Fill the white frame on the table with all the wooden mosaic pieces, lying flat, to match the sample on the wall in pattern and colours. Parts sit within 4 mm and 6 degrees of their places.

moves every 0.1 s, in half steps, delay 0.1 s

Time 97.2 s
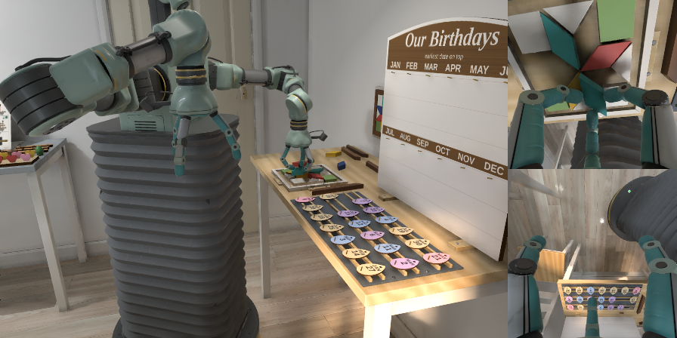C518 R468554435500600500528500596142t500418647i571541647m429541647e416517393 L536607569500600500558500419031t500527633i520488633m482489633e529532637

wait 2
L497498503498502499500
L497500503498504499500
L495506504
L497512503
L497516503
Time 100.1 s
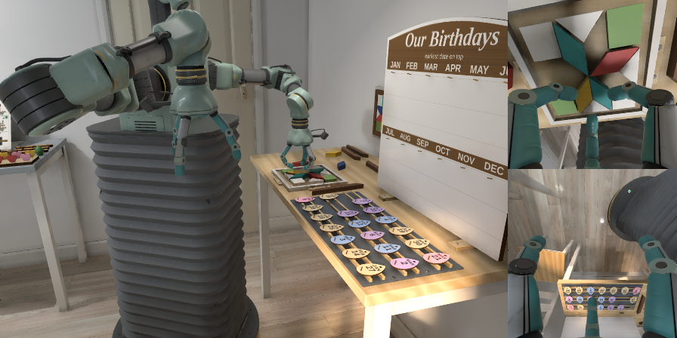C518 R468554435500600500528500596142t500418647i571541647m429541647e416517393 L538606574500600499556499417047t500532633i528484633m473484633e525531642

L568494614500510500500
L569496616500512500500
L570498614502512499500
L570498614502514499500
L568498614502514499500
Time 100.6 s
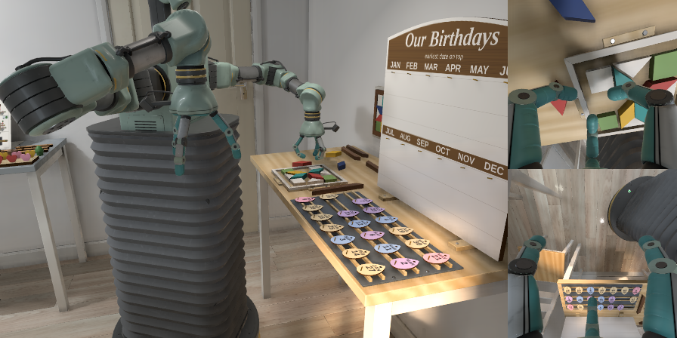C518 R468554435500600500528500596142t500418647i571541647m429541647e416517393 L553605598500600499549499413048t500532633i528484633m473484633e515527655

L568498614500514500500
L569496616499514498500
L570496614501512498500
L570498614501512498500e511494493
L567504610502512499500
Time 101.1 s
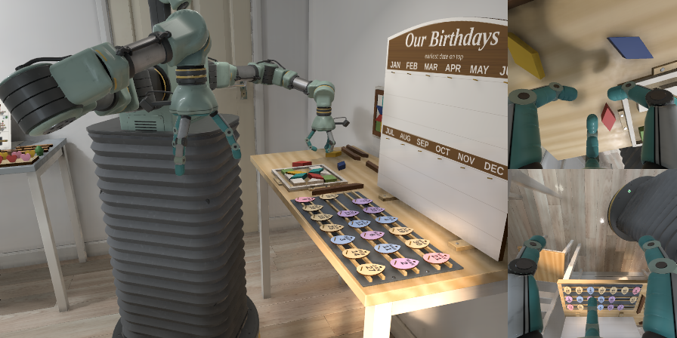C518 R468554435500600500528500596142t500418647i571541647m429541647e416517393 L568605623500600499540499408048t500532633i528484633m473484633e510526659

L564512607502510499500
L553522589502508499500
L542532569501506498500
L526534543
L512528522
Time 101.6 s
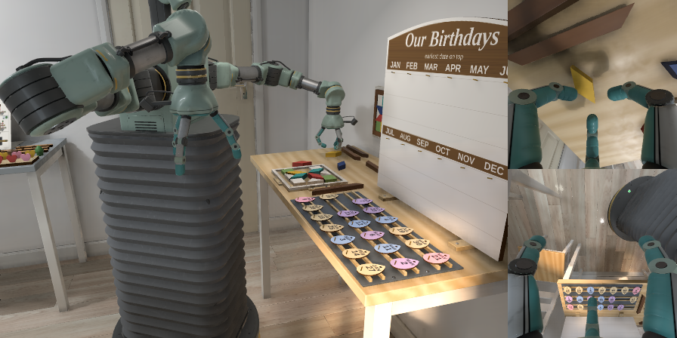C518 R468554435500600500528500596142t500418647i571541647m429541647e416518393 L581609644499600500534500406048t500532633i528484633m473484633e515528655

L502516508
hold
hold
L498498501500500500500
hold
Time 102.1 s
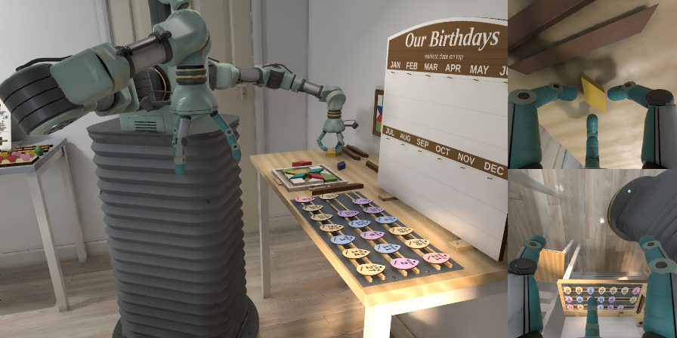C518 R468554435500600500528500596142t500418647i571541647m429541647e416518393 L583613647500600500533500406048t500532633i528484633m473484633e516530653

hold
L497504497t500496500i497502500m504502500
L496510495i496502500m505503500
L496510495500502500500i495502500
Lt500494500i495502500m505503500
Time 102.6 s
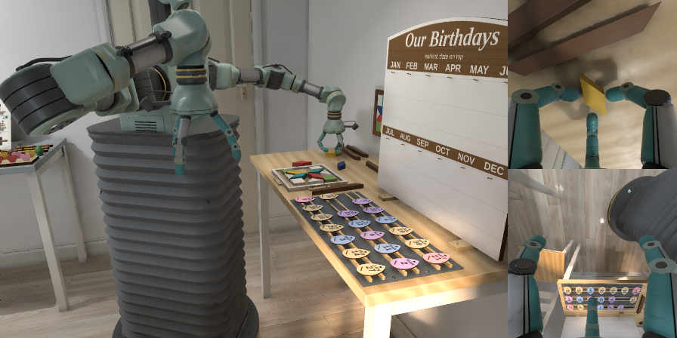C518 R468554435500600500528500596142t500418647i571541647m429541647e416518393 L583614647500600500533500406041t500529633i525486633m476486633e516531653

Lt500494500i495503500m505503500
Li496503500
Lt500501499i499501499m501501499
Lt500499498i496503497m504503497
Lt500497497i495503496m505503496
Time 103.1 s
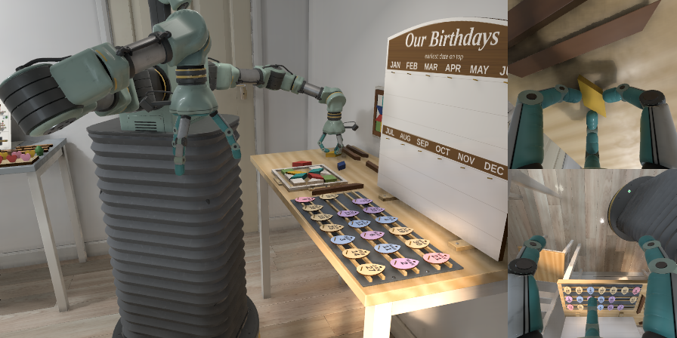C518 R468554435500600500528500596142t500418647i571541647m429541647e416518393 L583615647500600500532500405033t500525633i521487633m480488633e517531652

hold
L498488499i496503498m504503498
L497478497i497504499
L494458487m503504499
L488444472500502500500
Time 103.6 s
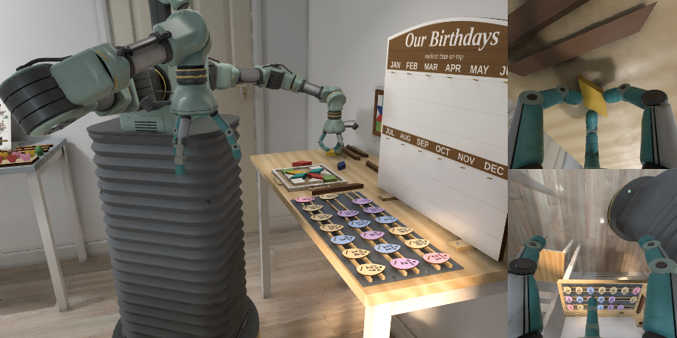C518 R468554435500600500528500596142t500418647i571541647m429541647e416518393 L583613646500600500532500405031t500526633i520487632m482488632e516530653

L477440444500508500500
L465448416500514500500
L456464392500520500500
L453476380500524500500
L452488376500526500500i498504498m502504498
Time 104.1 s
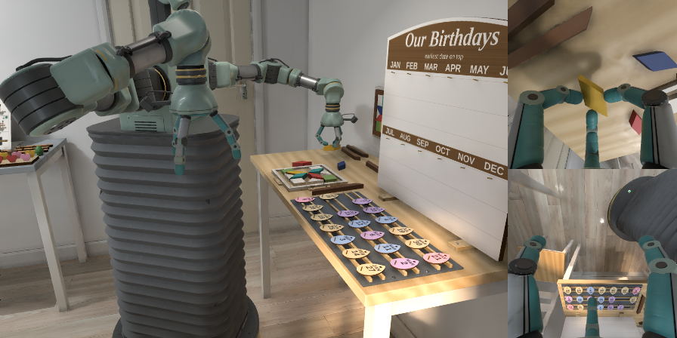C518 R468554435500600500528500596142t500418647i571541647m429541647e416518393 L577603631500600500524500403031t500526633i519488632m482489632e513525656

L451494374500528500500
L449496375501528502500
L449498375499528502500
L449498375498528501500e542496455
L450498377498526501500
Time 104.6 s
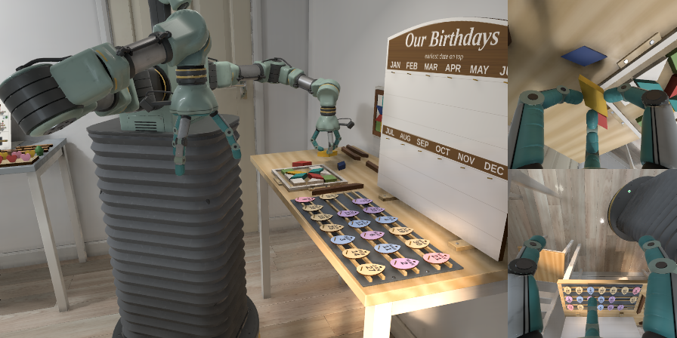C518 R468554435500600500528500596142t500418647i571541647m429541647e416518393 L567602604500600500503500400031t500526633i519488632m482489632e518525652

L450498377500526500500i499505498m501504498
L453500382500522500500
L460510397500518500500
L468518420498514501500
L478524450
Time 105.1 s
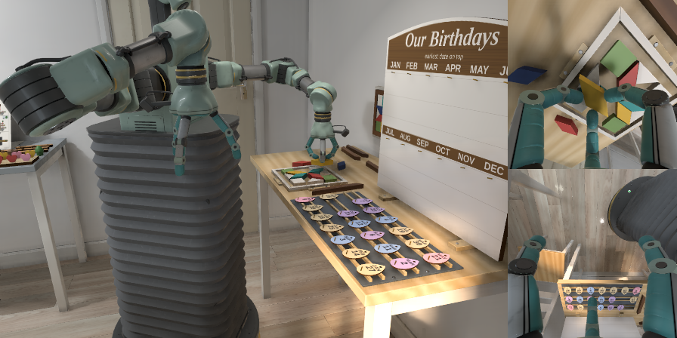C518 R468554435500600500528500596142t500418647i571541647m429541647e416518393 L558603579500600501486501401031t500527633i520489632m482489632e527524640

L487524475
L494514491
hold
L498500501
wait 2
L499500502498502501500
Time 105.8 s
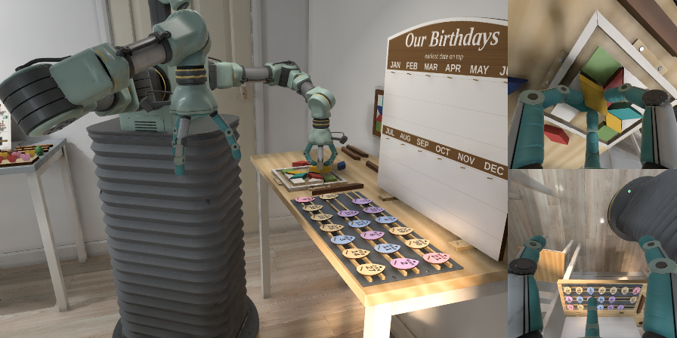C518 R468554435500600500528500596142t500418647i571541647m429541647e416518393 L556607574500600500484500401031t500527633i520489632m482490632e530527636

L499502504494504502500
L500506506492506502500
L498510507492506502500
L497516505
L499520502
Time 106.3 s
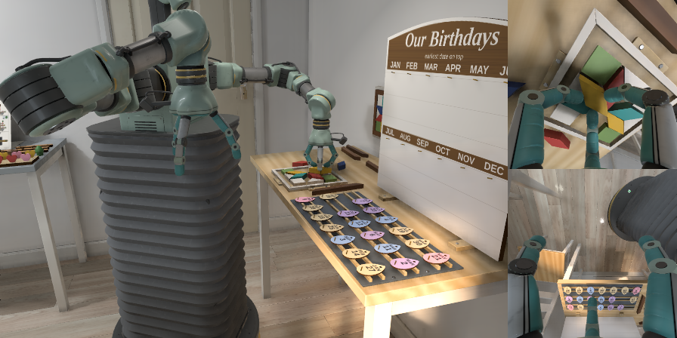C518 R468554435500600500528500596142t500418647i571541647m429541647e416518393 L556609574499600496481496402031t500527633i520489632m482490632e529528637

L497518503t500494497m500503499
L494512502
hold
hold
hold
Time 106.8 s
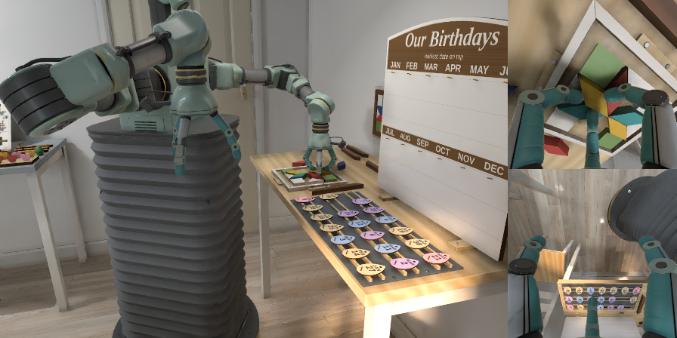C518 R468554435500600500528500596142t500418647i571541647m429541647e416518393 L555612574498600496480495402032t500527633i520489632m481490632e528531638

Lt500496498i499503499m501502499
Lt500499500i500501500m500501500
Lt500501500i501500500m499500500
Lt500502500i502499500m498499500
Lt500504500i503498500m496498500
Lt500506499i506496500m492495500
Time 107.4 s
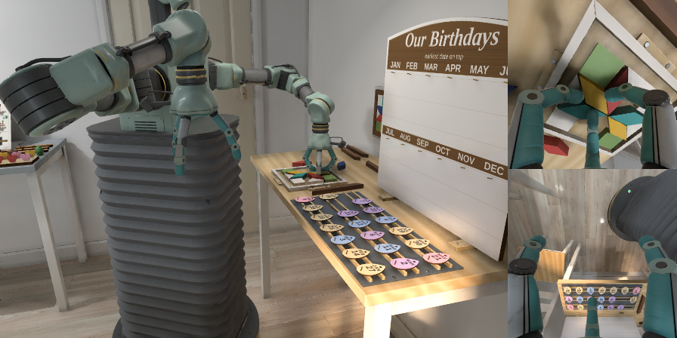C518 R468554435500600500528500596142t500418647i571541647m429541647e416518393 L555612574498600496480495402034t500528633i521488632m480489632e528531638

Lt500503499i506496500
Lt500501500
hold
L498488501
L501478504500498500500m500499501
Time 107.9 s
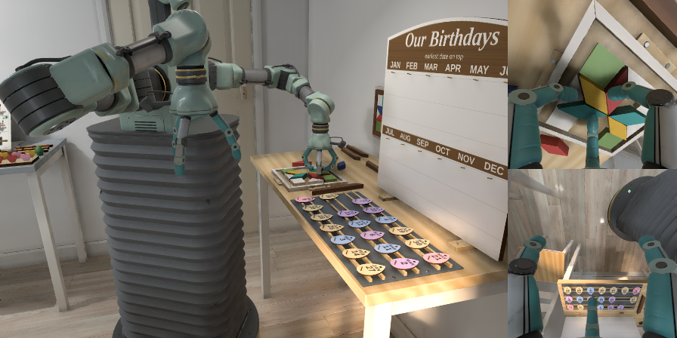C518 R468554435500600500528500596142t500418647i571541647m429541647e416518393 L555612574498600496480495402047t500532633i527484632m473485632e528531638

L512468515500486500500
L527464532501470502500
L542470547502448501500
L549482557502432501500
L552492562504420501500
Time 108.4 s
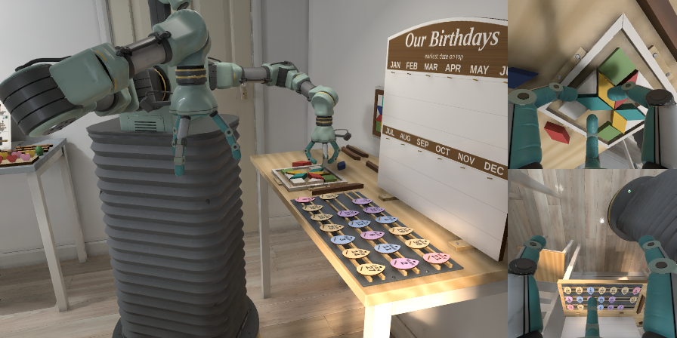C518 R468554435500600500528500596142t500418647i571541647m429541647e416518393 L560606580499600496500496400047t500532633i527484632m473484633e527528640

L552496561504416501500
L551498559504414501500
L551498559504414501500
L553502558504416499500
L554508560504418499500
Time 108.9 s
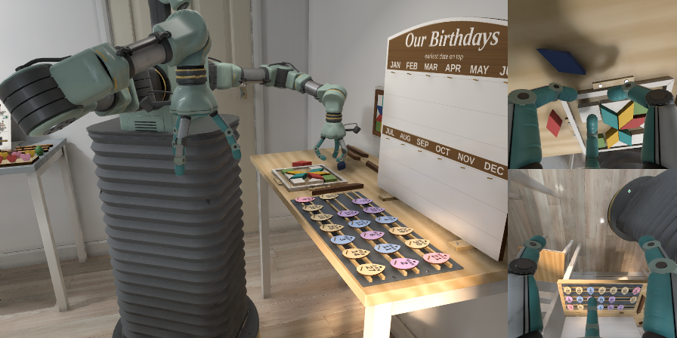C518 R468554435500600500528500596142t500418647i571541647m429541647e416518393 L572606593499600498559499420047t500532633i527484632m473484633e525529643

L548518555504428499500
L542526549502440499500
L528528534501464498500
L516526521
L505516509
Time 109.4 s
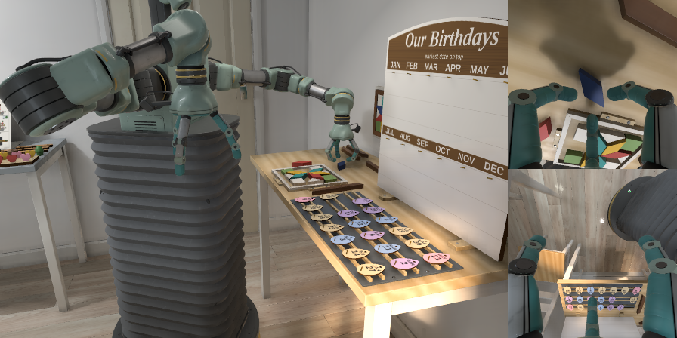C518 R468554435500600500528500596142t500418647i571541647m429541647e416518393 L581611603500600500589500454047t500532633i527484632m473484633e525532642

L501508502500500500500
L498500501
L498498501500500500500
hold
L498498501t500497500i497502501m503502500
L498504501t500496500i496502501
L498510501m505503500
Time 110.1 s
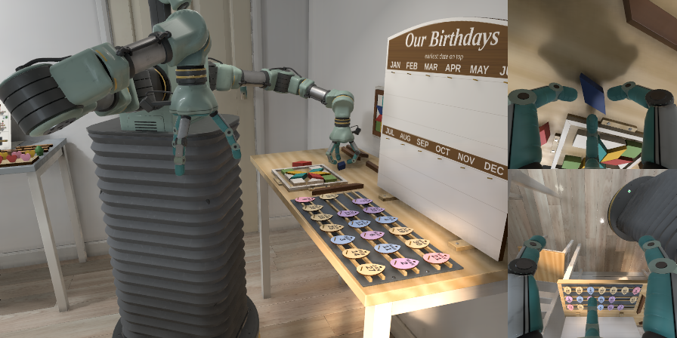C518 R468554435500600500528500596142t500418647i571541647m429541647e416518393 L582613604500600500589500454047t500531633i527484632m473484633e525534642

Lt500495500i495503500m505503500
Lt500494500i495503500m505503500
Li495503500m505503500
Lt500496500i495503500m505503500
L498500501t500500499i497502498m503502498
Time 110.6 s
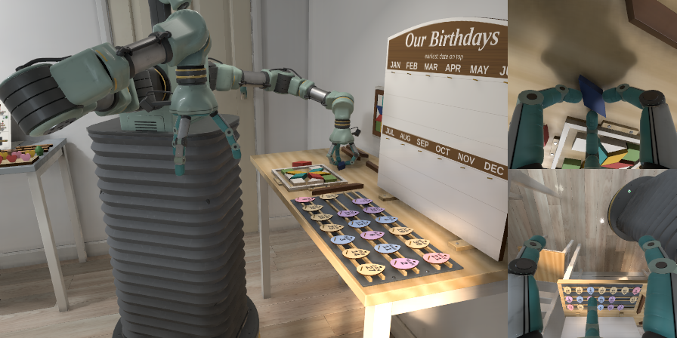C518 R468554435500600500528500596142t500418647i571541647m429541647e416518393 L582614604500600500589500454033t500525633i521487634m479487633e525535642

L498500501t500498497i495504496m505504496
hold
Lm503503497
L498490501i498503498m502503498
L496478499
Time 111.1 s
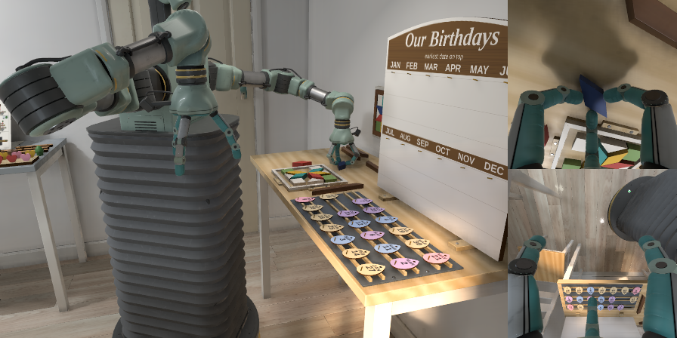C518 R468554435500600500528500596142t500418647i571541647m429541647e416518393 L582615604500600500589500454031t500526632i519488632m481488632e525535641

L489458491500498500500
L475444478500496500500
L452442455500490500500
L430452434500486500500
L413468418500482500500e502484499
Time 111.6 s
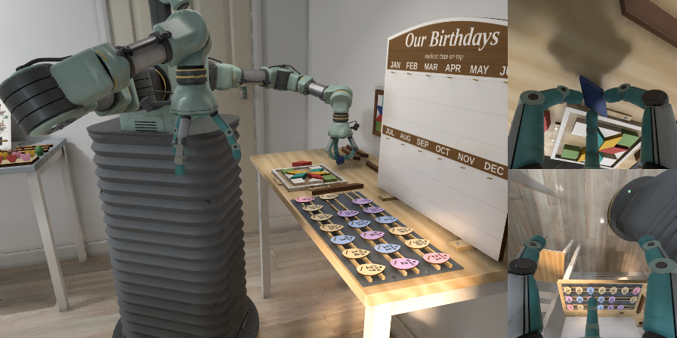C518 R468554435500600500528500596142t500418647i571541647m429541647e416518393 L578607600500600500590500456031t500526633i519488632m481488632e524531643

L406482412500478500500i499504498
L403490408500476500500
L402496406501476502500m501504498
L402498406499476502500
L406500412499478502500
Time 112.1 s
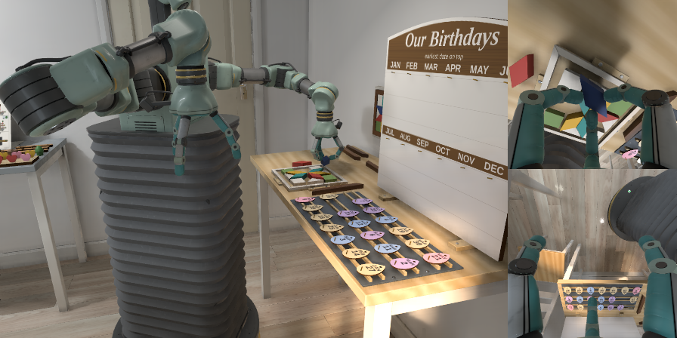C518 R468554435500600500528500596142t500418647i571541647m429541647e416518393 L559603581501600500596499471031t500527633i520489632m481489632e526530642

L419506423498482501500
L433514437500486500500
L456522460m500503500
L475522478
L490516492
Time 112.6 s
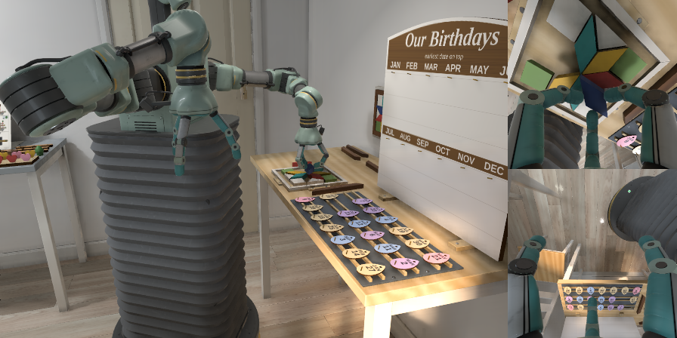C518 R468554435500600500528500596142t500418647i571541647m429541647e416518393 L543605565500600500599500483031t500527633i519489632m481489632e531534633

L496506499
hold
hold
L497498503497500497500
L497500503496502493500
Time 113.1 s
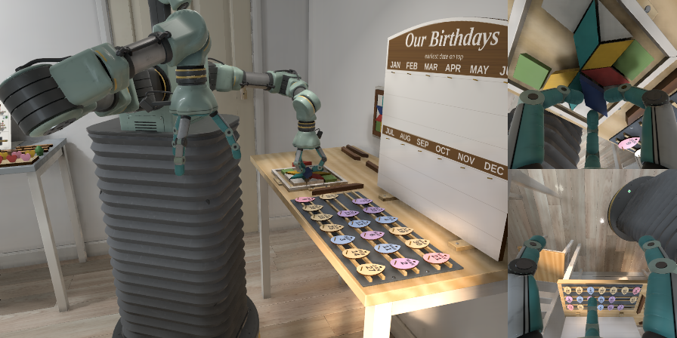C518 R468554435500600500528500596142t500418647i571541647m429541647e416518393 L542607564500600500599500483032t500527633i519489632m480489632e531536632

L497504503495502491500
L497508503495502491500
L497514503i500503500m501503499
L499518502
L499518504
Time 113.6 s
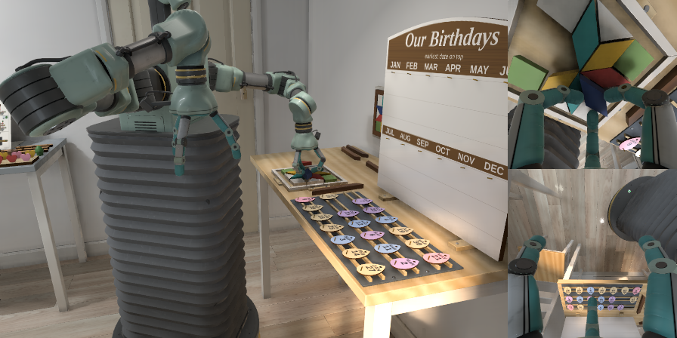C518 R468554435500600500528500596142t500418647i571541647m429541647e416518393 L542609564506600497598494482032t500527633i520489632m480489632e530537634

L499514504
L499508504
hold
hold
hold
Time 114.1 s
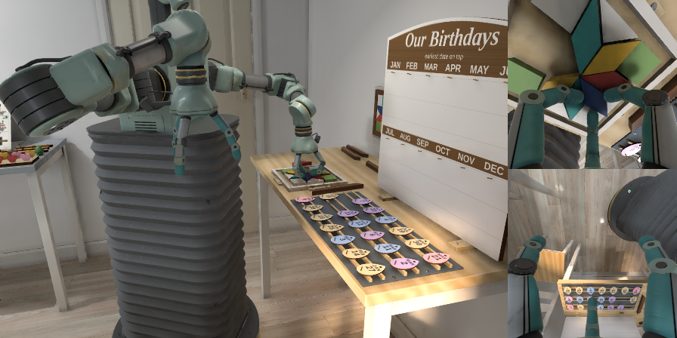C518 R468554435500600500528500596142t500418647i571541647m429541647e416518393 L542612565506600497598494482032t500527633i520489632m480489632e529539635

Lt500496498i499502499m501502499
Lt500499500i500501500m500501500
Lt500501500i501500500m499500500
Lt500502500i502499500m498499500
Lt500504500i503498500m497498500
Lt500506500i507496500m493495500
Lt500504500i506496500
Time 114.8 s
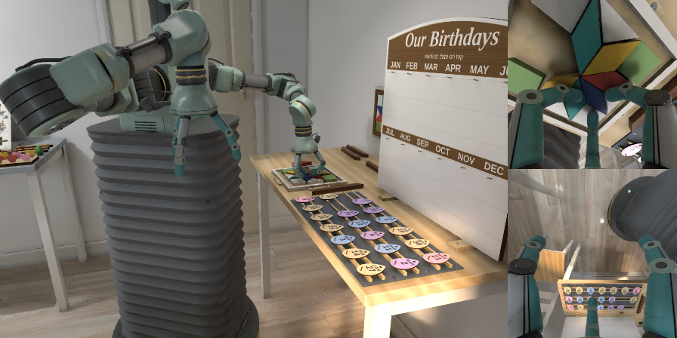C518 R468554435500600500528500596142t500418647i571541647m429541647e416518393 L542612565506600497598494482037t500530633i522488632m478488632e529539635

Lt500501500
L498496501
L498490501
L501480502
L509464504499502498500
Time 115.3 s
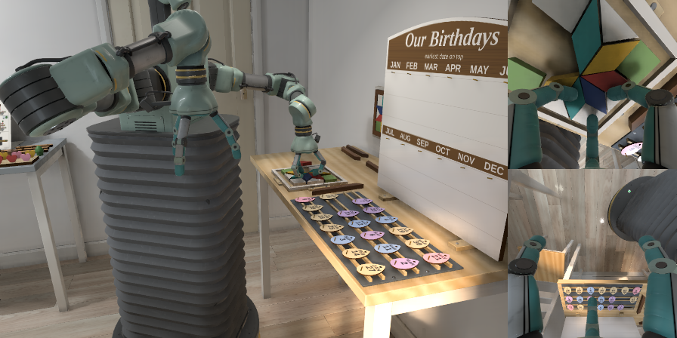C518 R468554435500600500528500596142t500418647i571541647m429541647e416518393 L542611565506600497598494482047t500532633i527485632m473484632e529539635

L522452506
L551454511498502501500
L580468513499502504500
L604484515500498506500
L614494515502494508500
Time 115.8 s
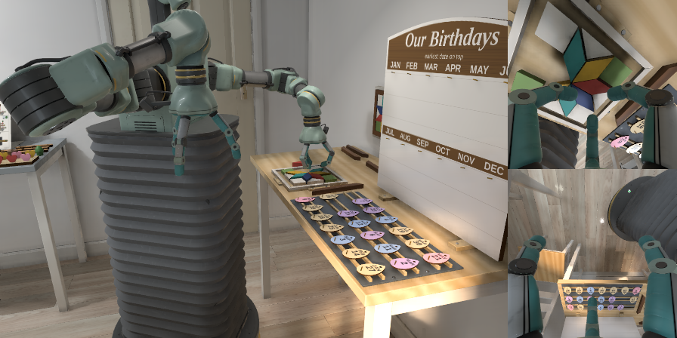C518 R468554435500600500528500596142t500418647i571541647m429541647e416518393 L551604566505600497598495481047t500532633i527484632m473484632e529534636

L616502514504492507500
L611506513504496505500
L597508513503500503500
L580506511
L556504508502504499500
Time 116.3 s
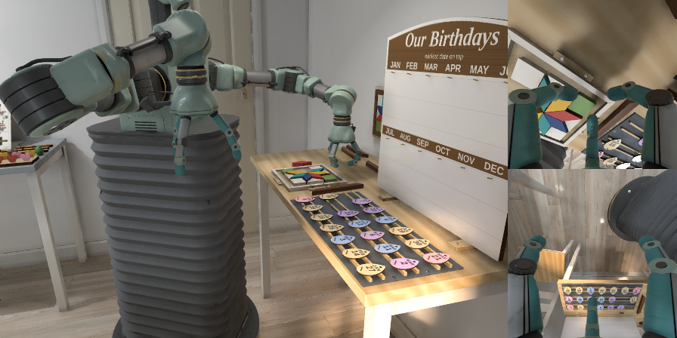C518 R468554435500600500528500596142t500418647i571541647m429541647e416518393 L575605569499600499599501484047t500532633i527484632m473484632e534533627

L536502505
L518500504501502498500
hold
hold
hold
